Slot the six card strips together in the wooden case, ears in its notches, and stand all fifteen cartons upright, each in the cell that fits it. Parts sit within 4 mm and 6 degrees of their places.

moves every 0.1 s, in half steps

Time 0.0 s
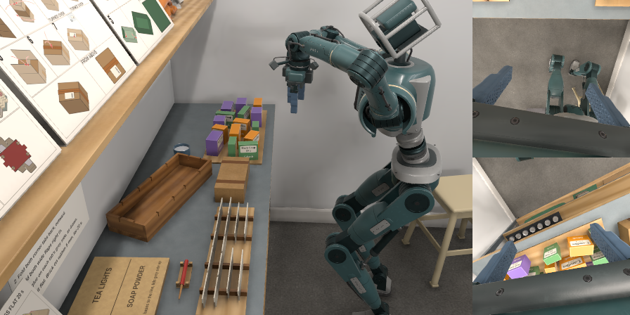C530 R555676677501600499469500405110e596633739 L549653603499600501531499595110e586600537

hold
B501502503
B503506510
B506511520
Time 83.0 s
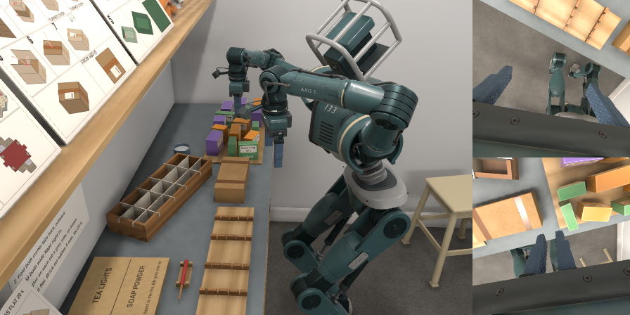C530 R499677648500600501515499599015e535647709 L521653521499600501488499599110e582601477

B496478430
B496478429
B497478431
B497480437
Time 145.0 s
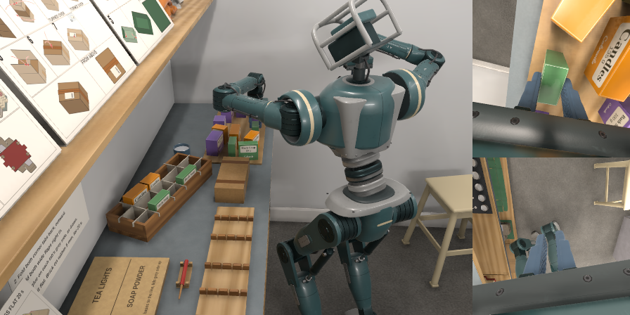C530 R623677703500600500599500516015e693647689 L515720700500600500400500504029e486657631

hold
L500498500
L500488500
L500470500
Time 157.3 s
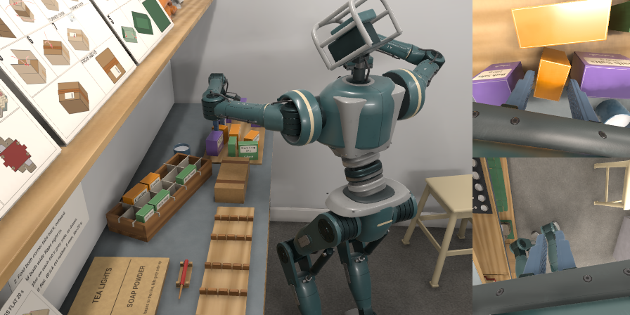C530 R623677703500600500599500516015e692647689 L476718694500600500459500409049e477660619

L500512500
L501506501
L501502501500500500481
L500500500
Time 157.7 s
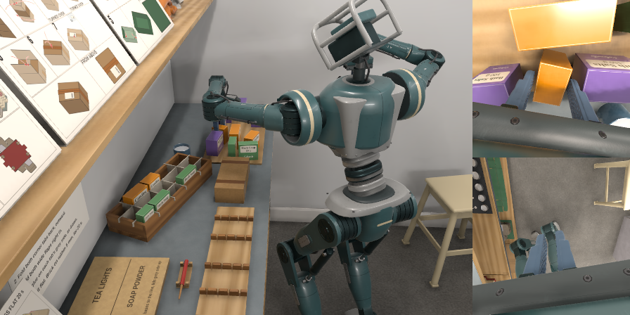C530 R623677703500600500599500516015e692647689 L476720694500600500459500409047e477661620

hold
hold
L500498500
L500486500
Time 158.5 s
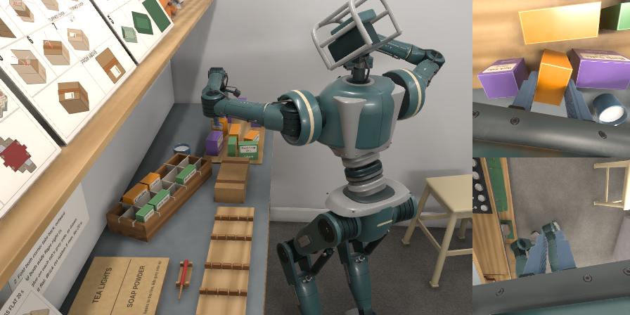C530 R623677703500600500599499516015e692647689 L476708694500600500459500409038e477656619

L483406470499510501500
L467436435499520501500
L452468406500530500500
L441490388499534499500
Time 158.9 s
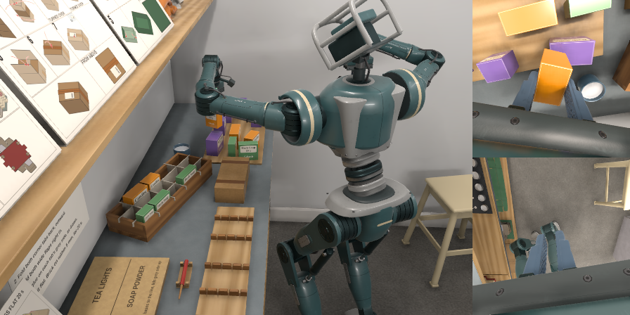C530 R623677703500600500599500516015e693647689 L469694682499600500447500415038e471651607

L440496384499536499500e467498384
L441500383499536499500
L440500384500536500500
L440500384500536500500
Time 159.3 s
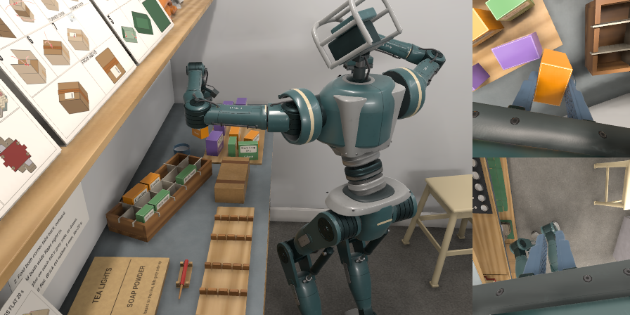C530 R623677703500600500599500516015e693647689 L456694657500600501426500432038e465651583

L440498384499536499500
L440500384497536500500
L440500384499536501500
L440500384500536500500
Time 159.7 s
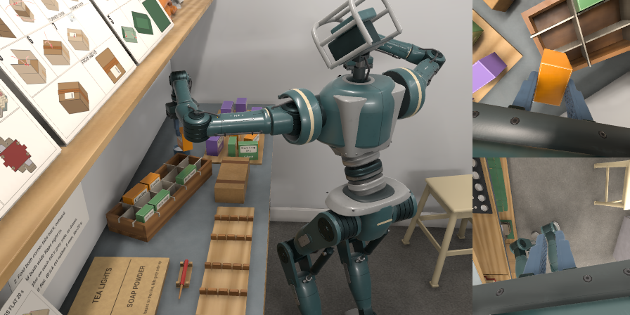C530 R623677703500600500599500516015e693647689 L443694632500600500411500454038e467652562

L440498384500536500500
L440498387500536500500e524510432
L438498386499536501500e522510439
L440498384497536500500e522506447
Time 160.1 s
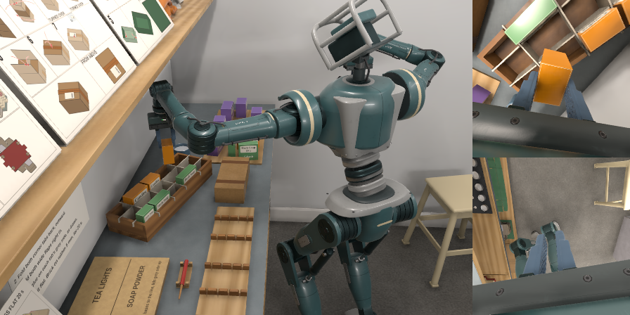C530 R623677703500600500599500516015e693648689 L430694607500600501402500479038e472654546

L440498384497536500500e520502454
L440500384500536500500e517504463
L440500384500536500500e515504472
L440500384499538501500e511502482
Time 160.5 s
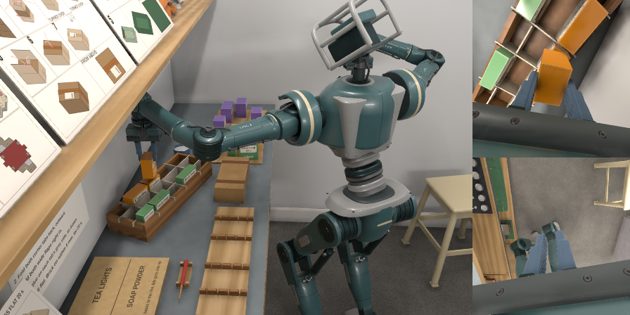C530 R623677703500600500599500516015e692648689 L418694582501600501400501505038e476655538

L440498387499538501500e505500493
L442498390499534501500e497500506
L445500399499532501500
L454502417499528501500
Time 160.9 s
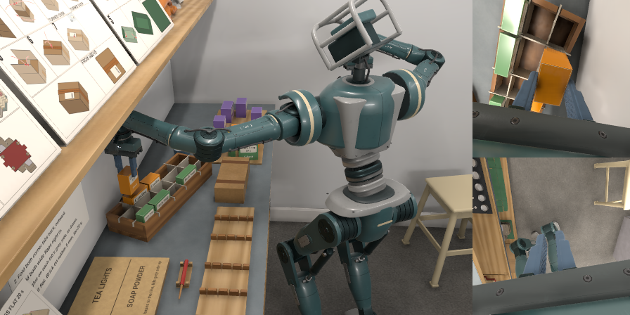C530 R623677703500600500599500516015e692648689 L406694559501600501405500530038e476655539

L463506436499522501500
L478510461499514501500
L488514481
L495510494
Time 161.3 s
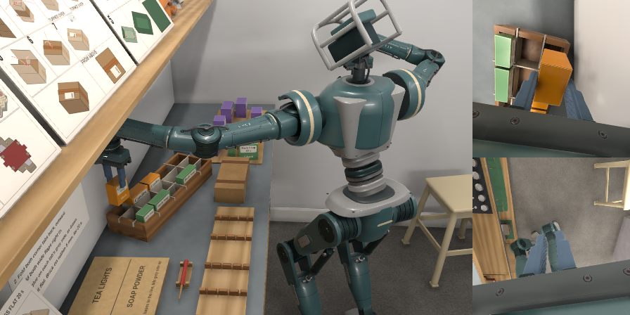C530 R623677703500600500599500516015e692648689 L401696549500600501409500541038e474654542

L497502500500502500500
hold
L501498501500500500500
L501500501
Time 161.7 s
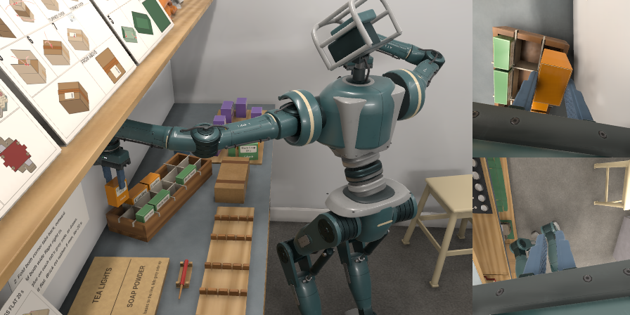C530 R623677703500600500599500516015e692648689 L400697549500600501409500541038e474654543

L500500500
hold
L500500500
L501510501
L503520503
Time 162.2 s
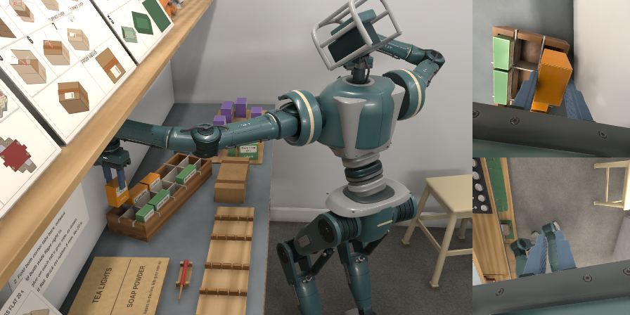C530 R623677703500600500599500516015e692648689 L400697549500600501409500541038e474654542

L504530502
L503536500
L500530500
L500520500
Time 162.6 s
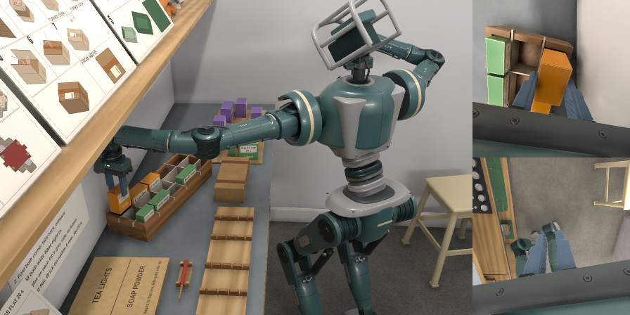C530 R623677703500600500599500516015e692648689 L401704549500600501409500541038e475654541

L500514500
L500512500
hold
L500502500
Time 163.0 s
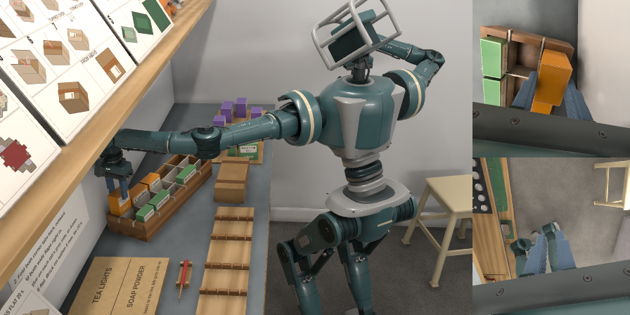C530 R623677703500600500599500516015e692648689 L401707549500600501409500541038e475654541

hold
hold
L501508501
L501518501
L500530500
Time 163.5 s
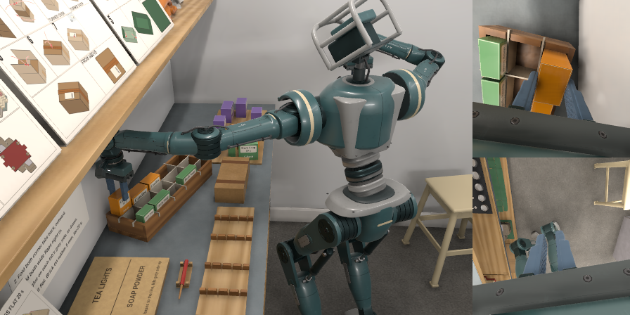C530 R623677703500600500599500516015e692648689 L401709549500600501409500541038e475655540

L500536500
L500534500
L500528500
L500518500
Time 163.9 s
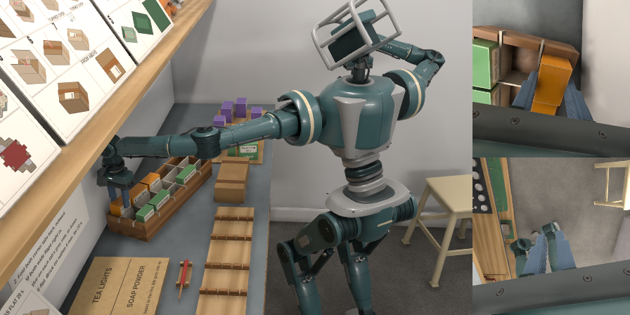C530 R623677703500600500599500516015e692648689 L401716549500600500409500541038e475655541

L500512500
hold
L500502500500500500510
L501500501500500500507
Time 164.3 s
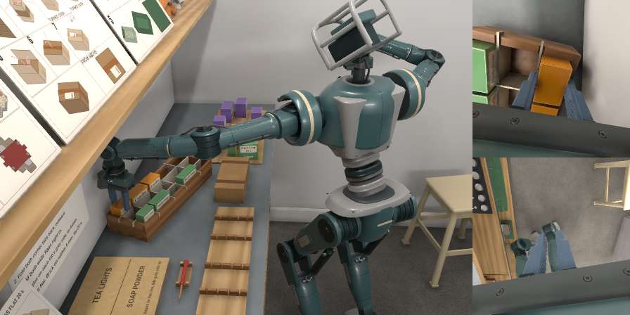C530 R623677703500600500599500516015e692648689 L401717549500600501409500541039e475655541

hold
L500500500
L499498499
L500488500
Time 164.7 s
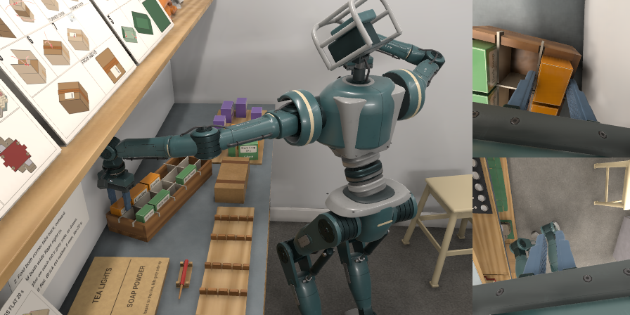C530 R623677703500600500599500516015e692648689 L401717549500600500409500541045e475655541

L501474504
L515458516
Re500498500 L531452534e518502470
L554466559e527506459
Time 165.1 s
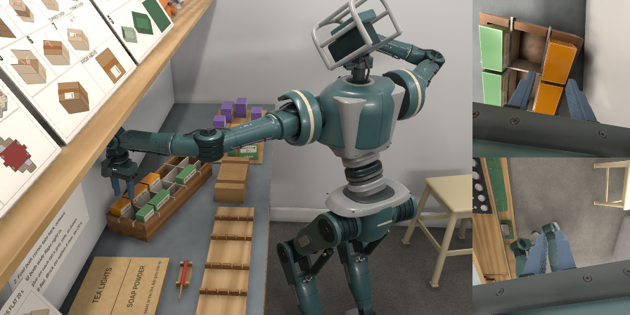C530 R623677703500600500599499516015e692647689 L405708554500600501409500541045e477655537

L573488582500500500503e527504459
L582500593e524502467
L587502594e516502479
L587502594e509502489
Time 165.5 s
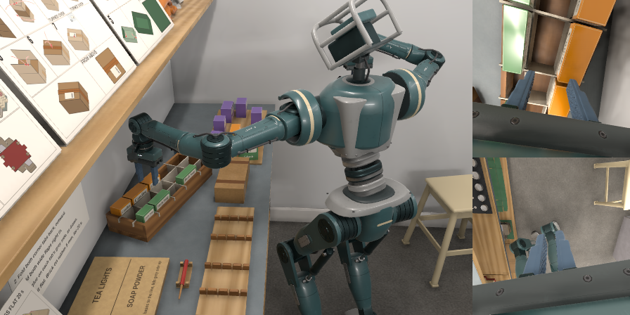C530 R623677703500600500599499516015e693647689 L422708574499600500409499541048e483655529

L587502594
L585502596
L585502596501500499503
L585502596
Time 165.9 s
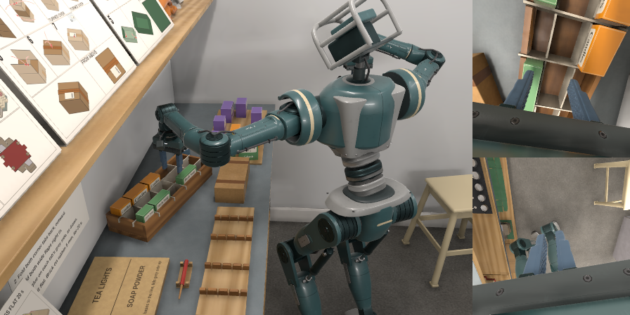C530 R623677703501600500599499516015e693647689 L440708594499600500409499541051e482655530

L585502596
L585502596
L584500594
L584500594
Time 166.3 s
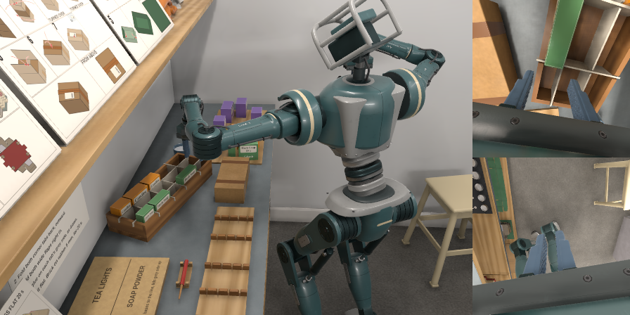C530 R623677703500600500599499516015e693647689 L458708614499600500409499541051e476654539

L584500594500500497503
L584500594
L585500593
Re501500499 L584500591e472496599
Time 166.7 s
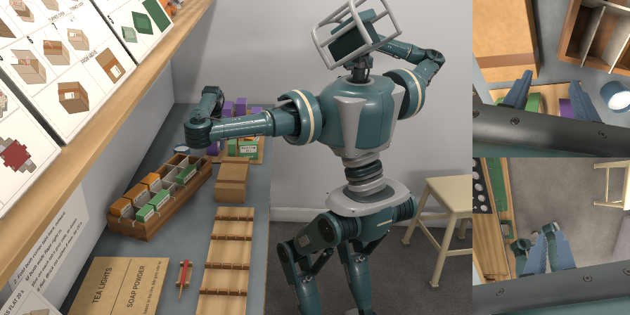C530 R623677703501600500599499516015e693647689 L476708634500600499409500541054e468655557

L582500593
L581500594
L584502594
L582500593e508496618
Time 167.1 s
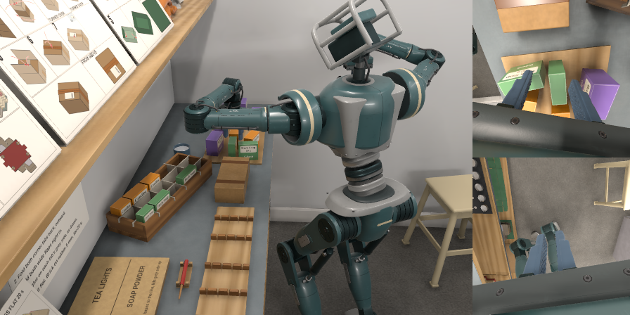C530 R623677703501600500599499516015e693647689 L494708654500600499409500541054e465654582

L581500591501500499503e516490615
L573500582e522498604
L562500571e525502586
L543504547e521502562
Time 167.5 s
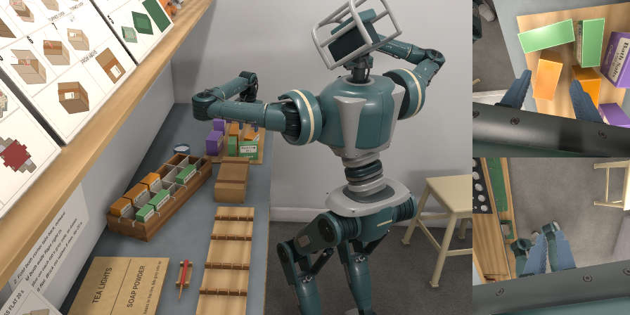C530 R623677703500600500599499516015e693647689 L509708671500600499409501541057e470653605

L526504528
L512504513
hold
hold
hold
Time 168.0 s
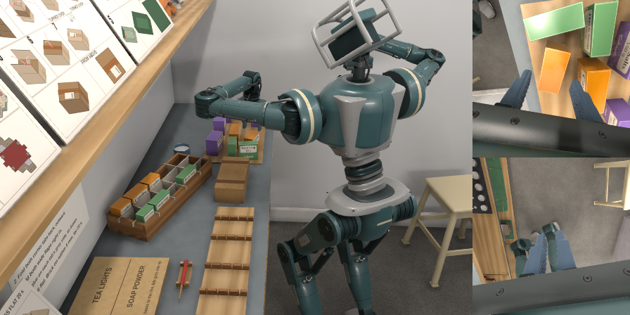C530 R623677703500600500599499516015e693647689 L511709673500600500409500541057e472654609

L497506500501498501494
L497516503
L497530503
L497538503
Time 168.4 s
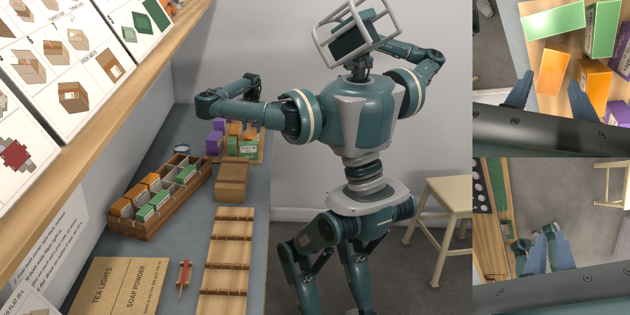C530 R623677703500600500599500516015e693647689 L511712674500600500408500540051e472655610

L499538501500498500500
L500532500
L500520500
L500512500
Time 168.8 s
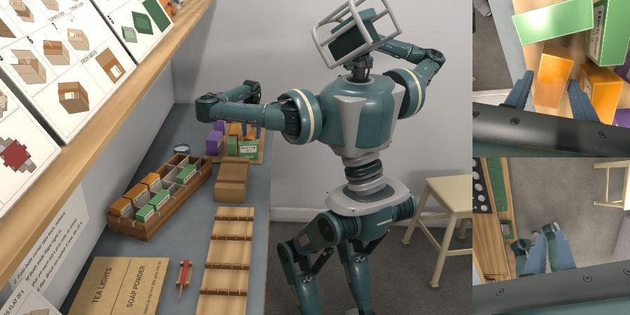C530 R623677703500600500599500516015e693647689 L510719674500600500408500539051e472658610

hold
L500502500500500500478
hold
hold
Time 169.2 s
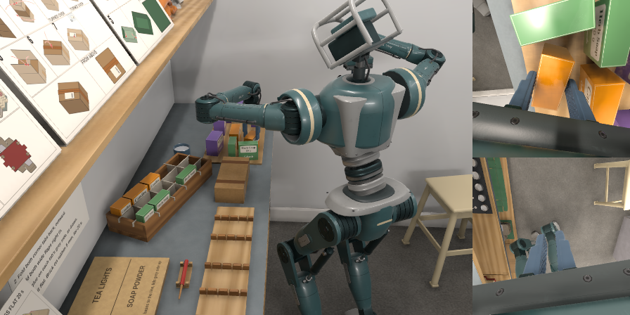C530 R623677703500600500599500516015e693647689 L510720674500600500408500539040e472658610

hold
L500498500
L500488500
L500470500
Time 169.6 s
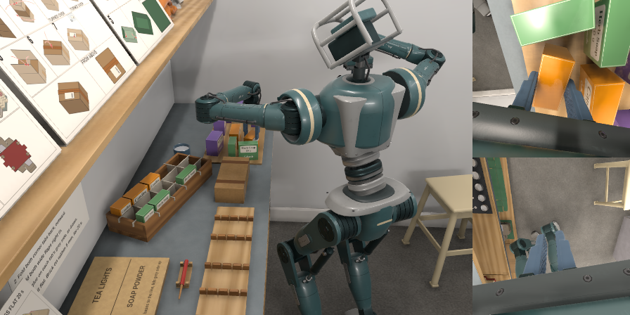C530 R623677703500600500599499516015e693647689 L510719674500600500408500539038e472658610

L500444500
L499422499
L490408495
L475410485
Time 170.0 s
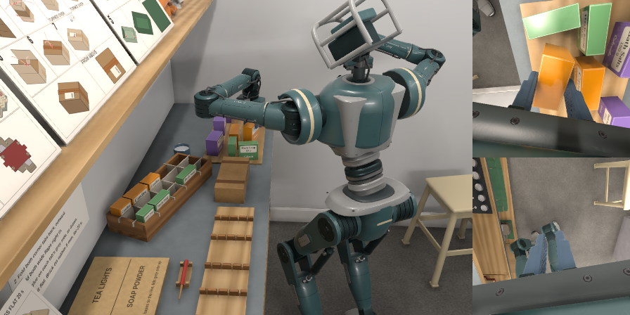C530 R623677703500600500599500516015e693647689 L510704673500600500408500539038e471652609

L445434467
L414462448
L397484438e476498406
L394494435500502500500e481502403
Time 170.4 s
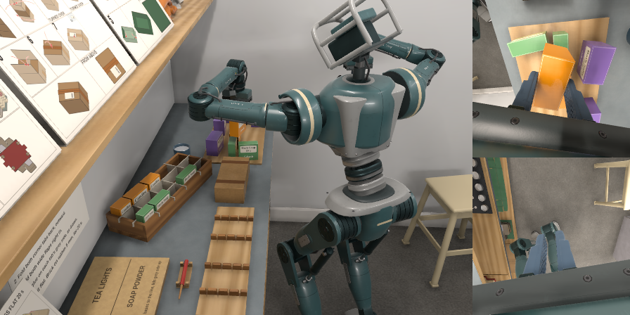C530 R623677703500600500599500516015e693647689 L493694664500600501408500539038e467649594

L394500435e488506407
L392500436e495506418
L391500434e499508422
L391498434e503508429
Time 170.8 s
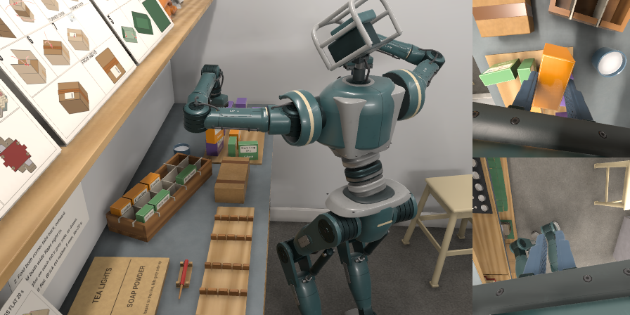C530 R623677703500600500599500516015e693647689 L471694650501600501408500540038e465651575

L391500434e505506438
L394500435
L401500439
L409506445
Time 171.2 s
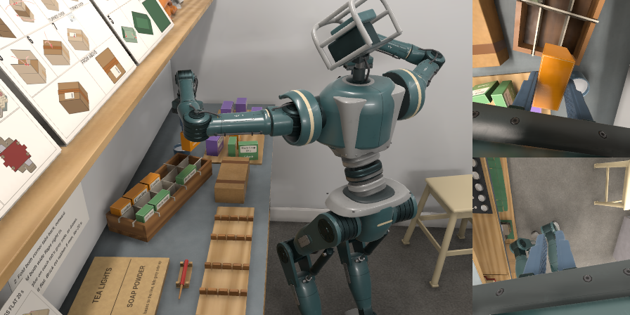C530 R623677703500600500599500516015e693647689 L448694636501600501408500540038e467652564

L430520459
L453534473500502503500
L478534488
L493526495500500500500
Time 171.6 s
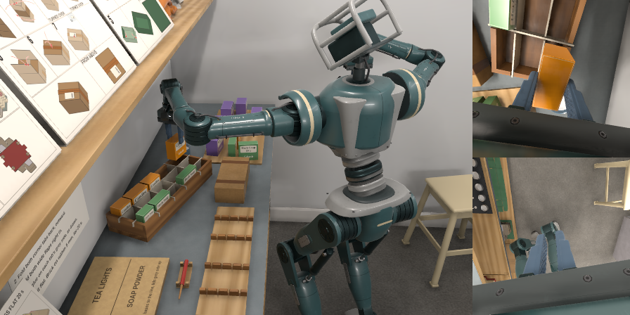C530 R623677703500600500599500516015e693647689 L437700629500600501409499541038e467653560

hold
L500504500
hold
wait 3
L503498500
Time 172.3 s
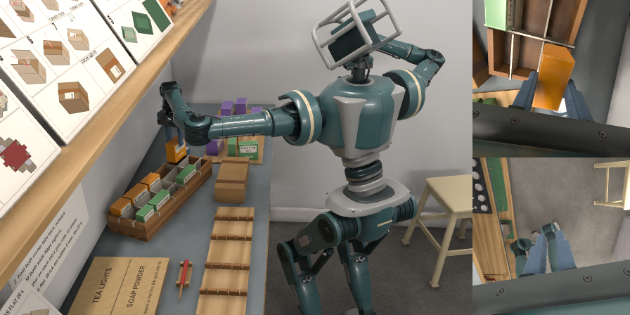C530 R623677703500600500599500516015e693647689 L437702629500600501409500541038e467654560

hold
hold
hold
L500506503
L500514503
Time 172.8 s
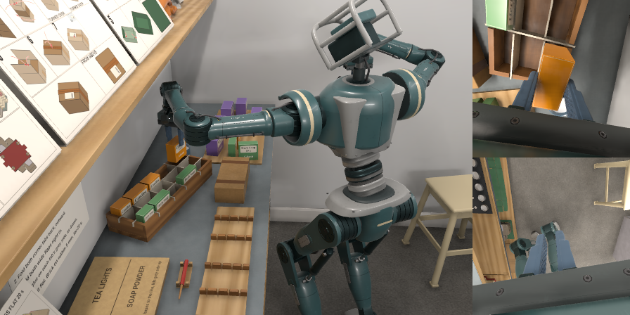C530 R623677703500600500599500516015e693647689 L437702629500600501409500541038e467654560

L500516503
L500514500
L500512500
L500510500
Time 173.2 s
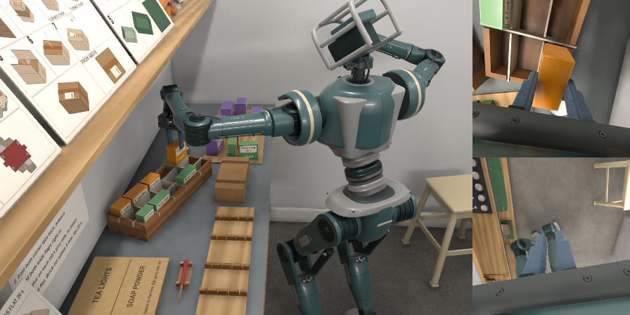C530 R623677703500600500599500516015e693647689 L437705629500600501409500541038e467654561

L500506500
hold
hold
hold
L500508500
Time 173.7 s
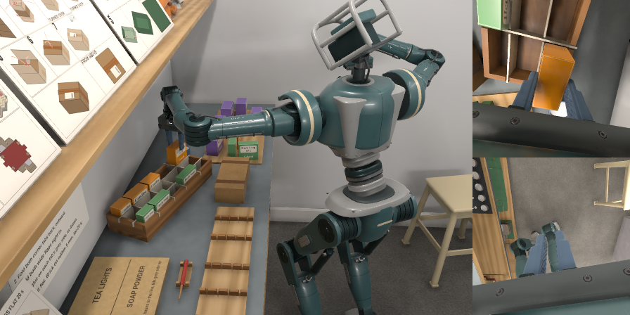C530 R623677703500600500599500516015e693647689 L437706629500600501409500541038e467654560

L500518500
L500530500
L500536500
L500534500
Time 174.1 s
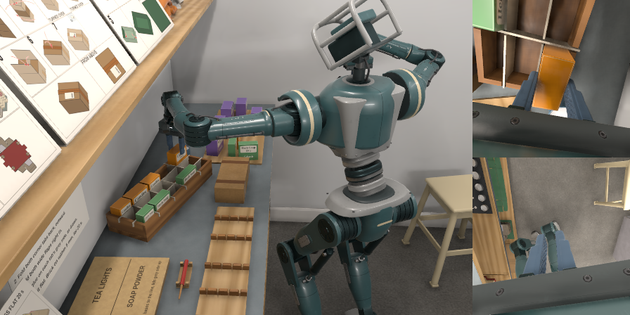C530 R623677703500600500599500516015e693647689 L437712629500600501409500541038e467655561

L500528500
L500518500
L500512500
hold
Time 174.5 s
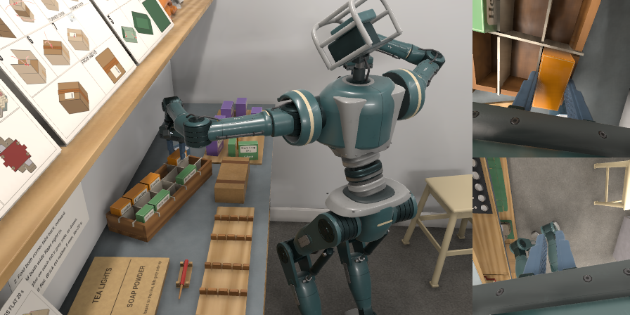C530 R623677703500600500599500516015e693647689 L437717629500600501409500541038e467656561

L501500501500502500510
L501498501500502500507
hold
hold
L499498499
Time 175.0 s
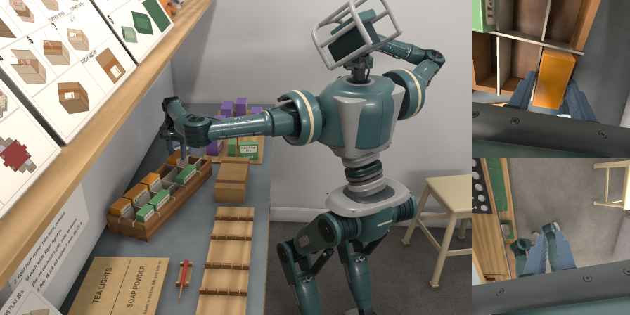C530 R623677703500600500599500516015e693647689 L437717630500600501409500541045e467656561

L500488500
L501476501
L514462515500498500503
L527456532500494500507
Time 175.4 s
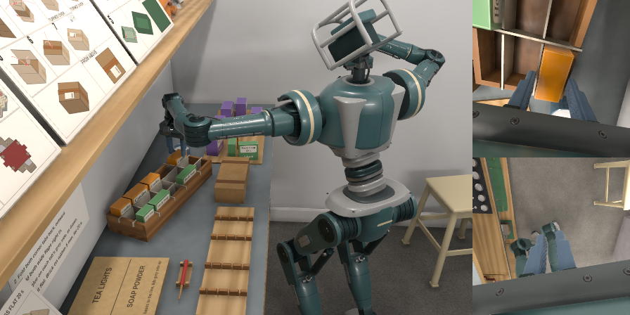C530 R623677703500600500599499516015e693647689 L438712631500600501409500541046e467655561

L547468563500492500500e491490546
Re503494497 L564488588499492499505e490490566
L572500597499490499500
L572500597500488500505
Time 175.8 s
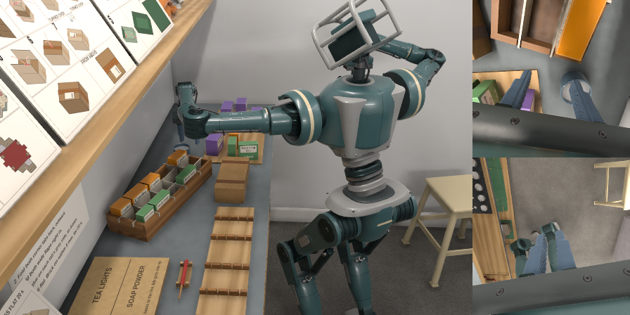C530 R623677703501600500599499516015e693647689 L450708647500600500406500535057e465654574

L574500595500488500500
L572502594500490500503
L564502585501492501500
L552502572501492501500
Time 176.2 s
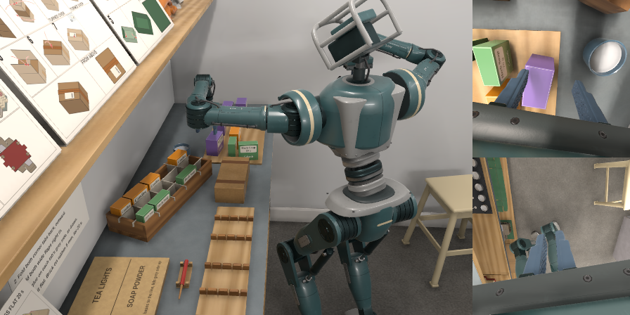C530 R623677703500600500599499516015e693646689 L465708667500600500404500528065e466654592

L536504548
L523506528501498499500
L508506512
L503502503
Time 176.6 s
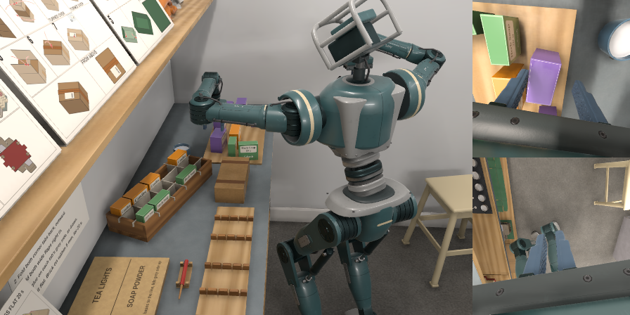C530 R623677703500600500599499516015e693646689 L471709674500600500403500525065e468654599

L500500500500500500500
hold
hold
L503496503
L507494510500498500500
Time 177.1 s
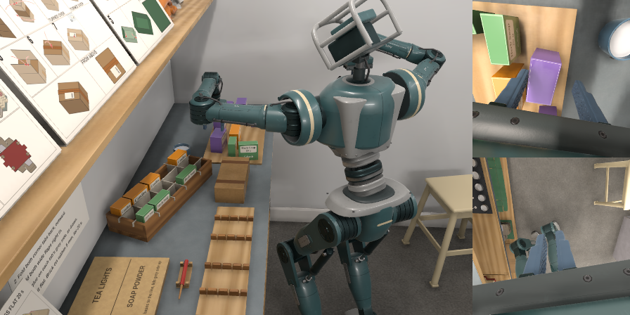C530 R623677703500600500599499516015e693646689 L471709674500600500403500525065e468654599

L513496520500496500500
L520500528500496500500
L517504522499496501500e509494524
Re499504501 L511506515
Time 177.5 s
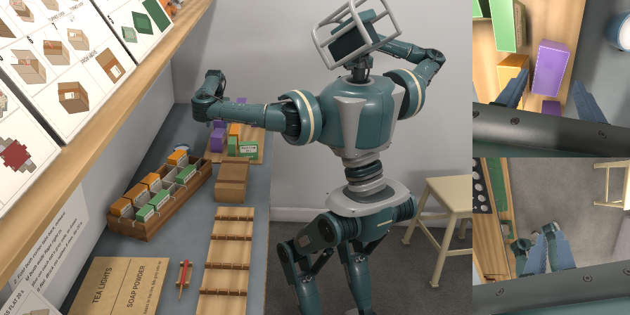C530 R623677703500600500599500516015e693646689 L474708679500600500403500522065e470654604

hold
L501502501
hold
L500500500
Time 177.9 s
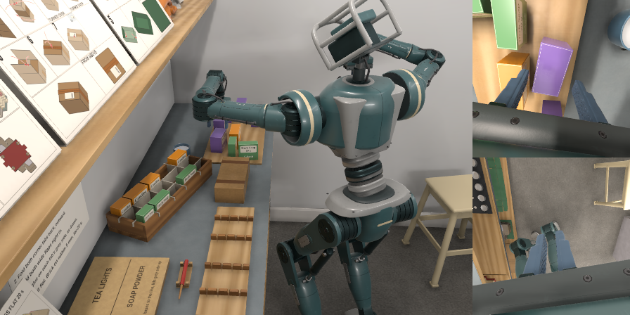C530 R623677703500600500599499516015e693647689 L475709680499600500402500522065e470654605

L500502500501500499495
L500510500
L500520500
L501530501
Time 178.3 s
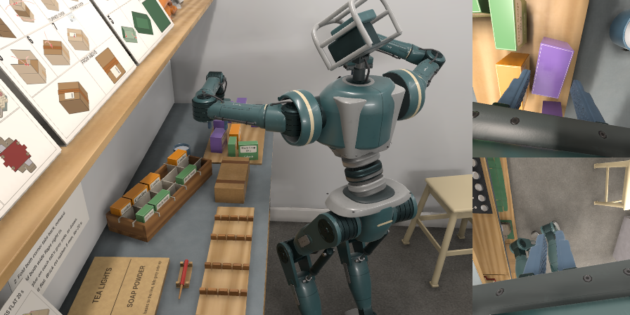C530 R623677703500600500599500516015e693647689 L475711680500600500402500522060e470655605

L501534501
L500528500
L500518500
hold
